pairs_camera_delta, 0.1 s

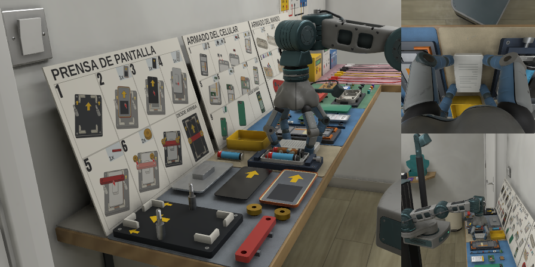R 237 25 1076, 8 95 29, -95 16 -25, 84, tips 0 -51 157, 52 0 157, 0 52 157, -51 0 157. Camera 379, -8 -95 -30

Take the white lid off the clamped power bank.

position x=+0 y=+0 z=+0 rotation rx=+0.0 ry=+0.0 rz=+0.0 grip=+5 thumb thumb_x=+0 thumb_y=-4 thumb_z=+0 index index_x=+4 index_y=+0 index_z=+0 middle middle_x=+0 middle_y=+4 middle_z=+0 ring ring_x=-4 ring_y=+0 ring_z=+0
